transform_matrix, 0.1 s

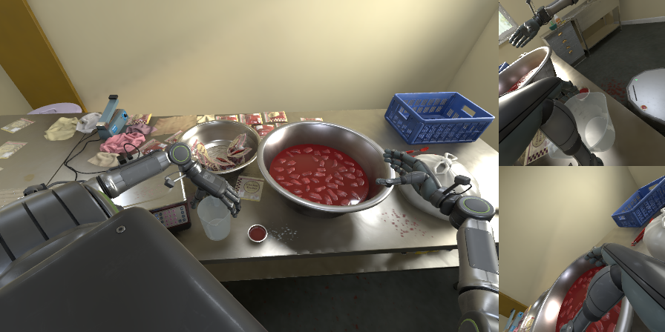R 818 92 302, -17 96 -21, 99 17 0, 114, tips 18 -24 140, 25 135 142, 5 136 143, -15 137 138, -33 133 115. L 401 479 133, -11 -7 -99, -50 87 0, 114, tips 18 23 141, 25 -134 142, 5 -135 143, -15 -135 139, -34 -132 116. Camera 118 58 830, 54 48 -69, 66 -75 0
right matrix: -0.033 0.985 -0.167 0.818 0.210 0.171 0.963 0.092 0.977 -0.003 -0.212 0.302; gripper: 0.114; thumb: 0.018 -0.024 0.140; index: 0.025 0.135 0.142; middle: 0.005 0.136 0.143; ring: -0.015 0.137 0.138; little: -0.033 0.133 0.115
left matrix: -0.860 -0.499 -0.110 0.401 -0.495 0.867 -0.065 0.479 0.128 -0.002 -0.992 0.133; gripper: 0.114; thumb: 0.018 0.023 0.141; index: 0.025 -0.134 0.142; middle: 0.005 -0.135 0.143; ring: -0.015 -0.135 0.139; little: -0.034 -0.132 0.116

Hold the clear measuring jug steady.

right matrix: -0.034 0.985 -0.168 0.818 0.209 0.171 0.963 0.092 0.977 -0.003 -0.212 0.302; thumb: 0.018 -0.025 0.140; index: 0.025 0.135 0.141; little: -0.033 0.134 0.115
left matrix: -0.861 -0.498 -0.104 0.401 -0.494 0.867 -0.061 0.479 0.120 -0.001 -0.993 0.125; thumb: 0.018 0.019 0.143; index: 0.025 -0.133 0.143; middle: 0.005 -0.133 0.144; ring: -0.015 -0.132 0.141; little: -0.034 -0.130 0.118
